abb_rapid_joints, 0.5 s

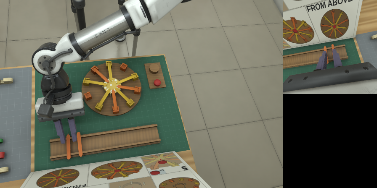R joints -10 106 108 101 120 67 -94, 790 -329 68, 64 -8 -77, -13 -99 -1, 19. Torso joints 569. Camera 980 -266 694, -36 25 -90, 35 93 12
MoveAbsJ [-9.7,106.0,108.5,100.5,119.7,67.2,-94.5], vmax, fine, tool0;
g_MoveTo 19.1;
Set_torso [569.0];

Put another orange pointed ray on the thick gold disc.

MoveAbsJ [-9.1,103.7,109.8,99.0,122.4,63.5,-92.2], vmax, fine, tool0;
